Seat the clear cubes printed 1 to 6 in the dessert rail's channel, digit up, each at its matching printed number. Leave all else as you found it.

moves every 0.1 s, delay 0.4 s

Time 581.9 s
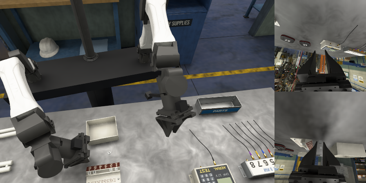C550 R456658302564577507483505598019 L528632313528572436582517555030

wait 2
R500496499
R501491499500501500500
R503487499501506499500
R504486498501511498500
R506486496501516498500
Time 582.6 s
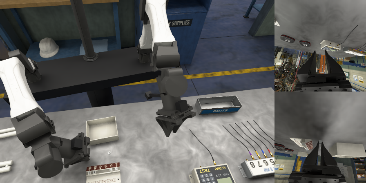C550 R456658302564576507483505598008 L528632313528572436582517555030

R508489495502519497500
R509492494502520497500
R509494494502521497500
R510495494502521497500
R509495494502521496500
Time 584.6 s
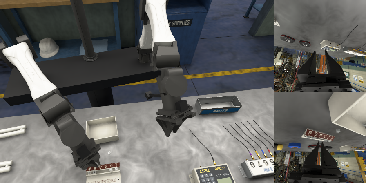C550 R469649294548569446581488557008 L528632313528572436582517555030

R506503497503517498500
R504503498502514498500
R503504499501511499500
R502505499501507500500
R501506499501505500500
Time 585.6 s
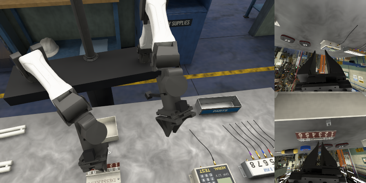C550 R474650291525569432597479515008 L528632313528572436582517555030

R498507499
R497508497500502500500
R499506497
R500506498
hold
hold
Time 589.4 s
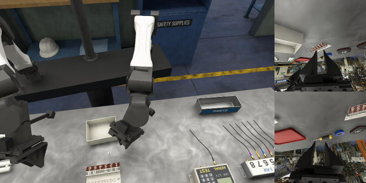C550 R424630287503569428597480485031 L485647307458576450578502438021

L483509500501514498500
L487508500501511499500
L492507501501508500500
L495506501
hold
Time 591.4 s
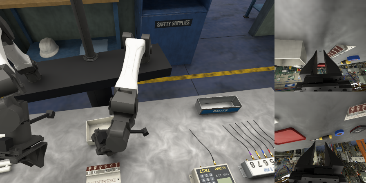C550 R424629287503569428597480485031 L471659306446580473545500411021

hold
hold
hold
hold
hold
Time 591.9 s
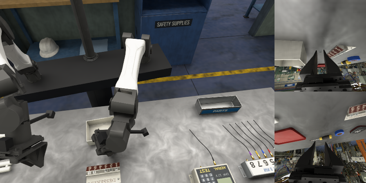C550 R424629287503569428597480485031 L471659306446580473545500411012

L500496499500500500500
L500491498500498500500
L498488496499493501500
L498490494500488501500
L498491491499483501500
L498492489499480501500
L497492489498478502500
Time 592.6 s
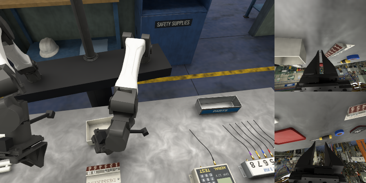C550 R424629287503569428597480485031 L470658306447580472546500411008

L497493488498478502500
L497495488498478502500
L497495488498478502500
L497495489499478502500
L497495488499478502500
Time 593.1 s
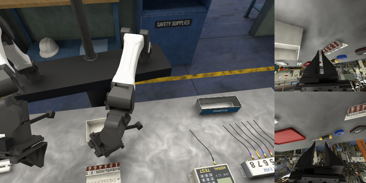C550 R424629287503569428597480485031 L469655302455578457570501428008

L497495488498478502500
L497497488498478502500
L497499489498478502500
L497499489499478502500
L497499490499478502500
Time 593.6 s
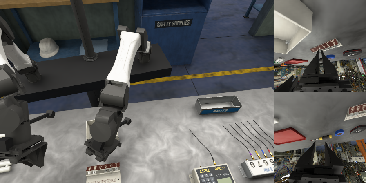C550 R424629287503569428597480485031 L468653297470577443590502456008

L497499490499478502500
L498501492499480501500
L499502493500483501500
L499503495500487501500
L499504497500490501500
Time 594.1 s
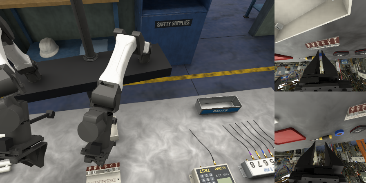C550 R424629287503569428597480485031 L467652292490575434599504490008

L500505499500493500500
L500505499
L500505500501498500500
hold
hold
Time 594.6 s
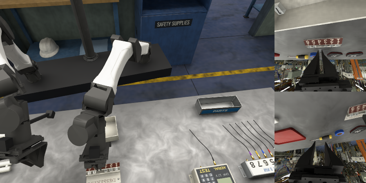C550 R424629287503569428597480485031 L466652289504574433599506512008

L501501501500499500500
hold
L500501501
hold
L502499498
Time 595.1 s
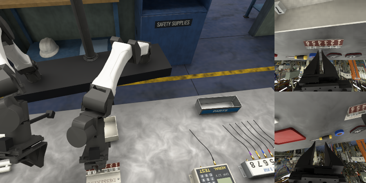C550 R424629287503569428597480485031 L466653289505574433599506514008

L503500498
L502502498499499500500
L501505498
L501505497
L501505497
L501506497
L501507498
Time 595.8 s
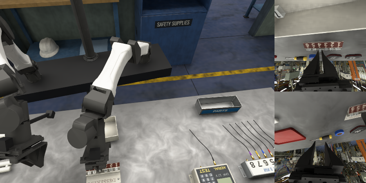C550 R424629287503569428597480485031 L467655289506574433599506515008

hold
L501503499
hold
hold
L500500500
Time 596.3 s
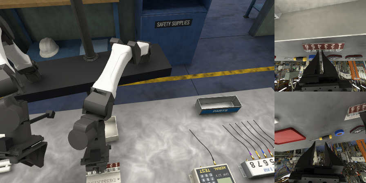C550 R424629287503569428597480485031 L467656288506574433599506515008

hold
hold
hold
L500500500500500500500
hold
hold
hold
hold
L500500500500500500510
L500500500500500500507
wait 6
L501500500
L502500499
L501498499500499500500
L501493500
L501490500
L501489501
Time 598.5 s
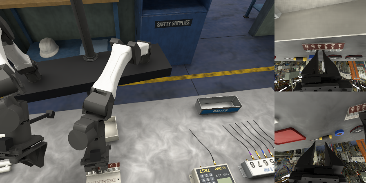C550 R424629287503569428597480485031 L467656288506574433599506515015

L502487502
L504489504501499500500
L506489506501499500503
L507489506
L508490507500499500500
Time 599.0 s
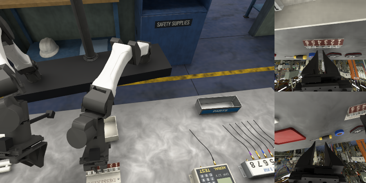C550 R424629287503569428597480485031 L467652288506573432599507516015

L509490508500498500500
L511488510
L515486513499497500500
L521483519499497500506
L527479525499495500500
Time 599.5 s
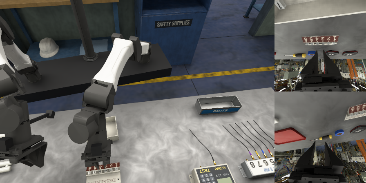C550 R424629287503569428597480485031 L470648290507574433598506517018

L532476530499495500503
L533476531499495500500
L531479529499495500500
L527483524500496500500
L521487518500497500503
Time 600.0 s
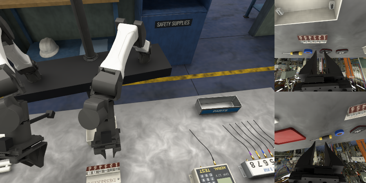C550 R424629287503569428597480485031 L478642298510574434598506521024

L514491512500498500500
L508495508
hold
L501499503500500500500
L501499501
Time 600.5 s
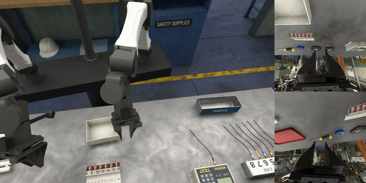C550 R424629287503569428597480485031 L491633310514574434596506528030

hold
hold
L500498500
hold
hold
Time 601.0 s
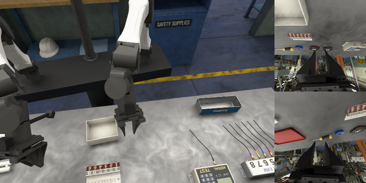C550 R424629287503569428597480485031 L493633312515574435596506529030

hold
hold
hold
hold
hold
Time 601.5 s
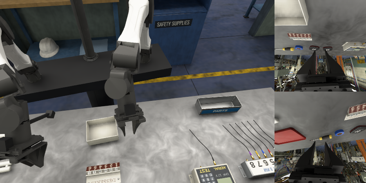C550 R424629287503569428597480485031 L493632312515574435596506529030

hold
hold
hold
hold
hold
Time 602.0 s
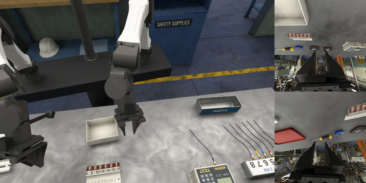C550 R424629287503569428597480485031 L493632312515574435596506529030

done
